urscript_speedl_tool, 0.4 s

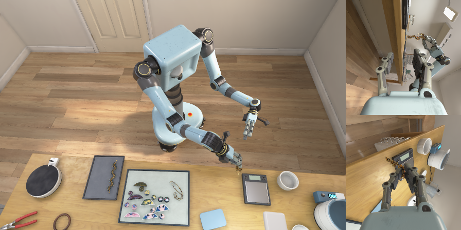R 264 956 346, 64 75 -17, 72 -66 -21, 7. L 366 1060 544, -41 10 -91, -4 -99 -9, 50. Camera 1840, -5 83 56, 100 6 0

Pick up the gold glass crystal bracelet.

speedl(in_tool([0.077, -0.041, 0.069, 0.00, 0.00, 0.00]), a=5) # right
rq_move(255) # right
speedl(in_tool([0.000, 0.000, 0.000, 0.00, 0.00, 0.00]), a=5) # left
rq_move(131) # left
